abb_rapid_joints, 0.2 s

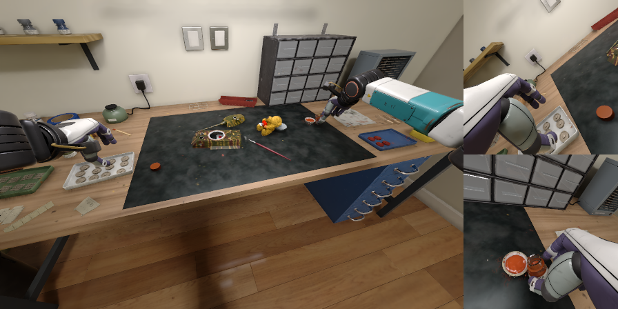R joints 88 61 -72 64 -116 56 -127, 709 -530 26, 18 20 -96, 75 -67 0, 6, tips 15 31 123, 15 72 123, 7 33 70, -8 29 64, -17 31 57. L joints 132 69 -122 136 37 -65 86, 551 234 102, 34 2 -94, -94 -5 -34, 50, tips 15 -15 122, 24 -80 123, 6 -80 123, -8 -31 78, -19 -32 70. Torso joints 205. Camera 185 -18 356, 74 -15 -66, -20 -98 0
T_ROB_R: MoveAbsJ [88.1,61.5,-71.8,63.5,-115.9,55.9,-126.9], vmax, fine, tool0;
T_ROB_R: g_MoveTo 6.2;
T_ROB_R: Set_thumb [15.1,30.8,122.5];
T_ROB_R: Set_index [14.7,71.6,123.1];
T_ROB_R: Set_middle [7.1,32.6,69.7];
T_ROB_R: Set_ring [-7.6,29.0,64.1];
T_ROB_R: Set_little [-17.0,30.6,57.1];
T_ROB_L: MoveAbsJ [132.2,69.1,-121.6,136.0,36.5,-65.2,85.7], vmax, fine, tool0;
T_ROB_L: g_MoveTo 50.3;
T_ROB_L: Set_thumb [14.6,-14.8,122.1];
T_ROB_L: Set_index [23.6,-80.0,122.9];
T_ROB_L: Set_middle [6.3,-80.1,122.8];
T_ROB_L: Set_ring [-8.4,-31.1,78.0];
T_ROB_L: Set_little [-18.6,-32.4,70.3];
Set_torso [204.9];

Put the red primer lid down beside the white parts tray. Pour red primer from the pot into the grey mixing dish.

T_ROB_R: MoveAbsJ [76.1,68.7,-64.0,65.5,-93.9,35.3,-132.3], vmax, fine, tool0;
T_ROB_R: g_MoveTo 0.0;
T_ROB_R: Set_thumb [17.1,51.2,115.0];
T_ROB_R: Set_index [17.8,50.4,118.6];
T_ROB_R: Set_middle [7.0,32.7,70.0];
T_ROB_R: Set_ring [-8.7,28.9,63.5];
T_ROB_R: Set_little [-16.0,31.0,58.3];
T_ROB_L: MoveAbsJ [132.1,69.2,-121.6,135.9,36.5,-65.2,85.6], vmax, fine, tool0;
T_ROB_L: g_MoveTo 50.2;
T_ROB_L: Set_thumb [14.5,-15.1,122.1];
T_ROB_L: Set_index [23.6,-80.3,123.0];
T_ROB_L: Set_middle [6.3,-80.0,122.8];
T_ROB_L: Set_ring [-8.9,-31.1,77.7];
T_ROB_L: Set_little [-18.0,-32.3,70.9];
